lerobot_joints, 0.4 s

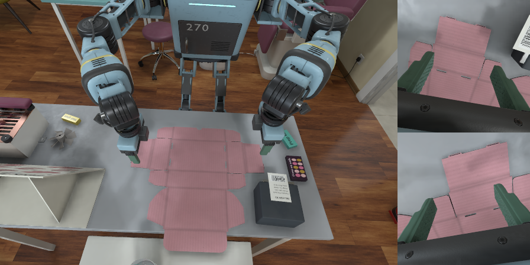R joints 110 23 -88 54 89 -92 -59, 634 -222 118, -10 0 -99, -99 1 10, 80. L joints 120 18 -99 59 98 -94 -50, 615 169 171, -11 8 -99, 99 0 -11, 79. Torso joints 418. Base. Camera 991 -42 693, -60 2 -80, -3 100 4
{"right_j1.pos": 110.1, "right_j2.pos": 23.0, "right_j3.pos": -87.7, "right_j4.pos": 54.0, "right_j5.pos": 88.9, "right_j6.pos": -92.4, "right_j7.pos": -58.6, "right_grip.pos": 73, "left_j1.pos": 120.5, "left_j2.pos": 18.3, "left_j3.pos": -98.9, "left_j4.pos": 59.3, "left_j5.pos": 98.4, "left_j6.pos": -93.8, "left_j7.pos": -49.7, "left_grip.pos": 72, "t1.pos": 417.7, "forward.pos": 0.0, "left.pos": 0.0, "turn_left.pos": 0.0}

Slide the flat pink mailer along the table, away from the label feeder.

{"right_j1.pos": 104.8, "right_j2.pos": 20.1, "right_j3.pos": -88.3, "right_j4.pos": 47.8, "right_j5.pos": 86.5, "right_j6.pos": -87.0, "right_j7.pos": -61.8, "right_grip.pos": 54, "left_j1.pos": 112.5, "left_j2.pos": 12.0, "left_j3.pos": -102.1, "left_j4.pos": 45.4, "left_j5.pos": 96.3, "left_j6.pos": -86.6, "left_j7.pos": -57.0, "left_grip.pos": 55, "t1.pos": 417.5, "forward.pos": -0.1, "left.pos": 0.0, "turn_left.pos": 0.0}
